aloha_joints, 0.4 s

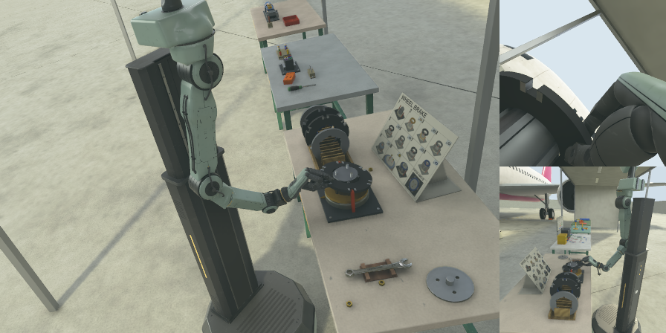R joints -75 -19 69 -146 -69 139, 301 310 138, 81 53 -26, 9 33 94, 0, tips 24 43 149, 22 67 150, 8 54 76, -14 52 67. Torso joints 836. Base. Camera 1037 -761 1156, -61 56 -56, 75 63 -19
[-1.311, -0.334, 1.204, -2.555, -1.203, 2.433, 0.00, 0.024, 0.043, 0.149, 0.022, 0.067, 0.150, 0.008, 0.054, 0.076, -0.014, 0.052, 0.067, 0.836, 0.000, 0.000, 0.000]

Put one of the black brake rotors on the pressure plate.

[-1.320, -0.303, 1.115, -2.542, -1.219, 2.436, 0.00, 0.028, 0.079, 0.133, 0.029, 0.033, 0.133, 0.008, 0.054, 0.076, -0.014, 0.052, 0.067, 0.836, 0.000, 0.000, 0.000]
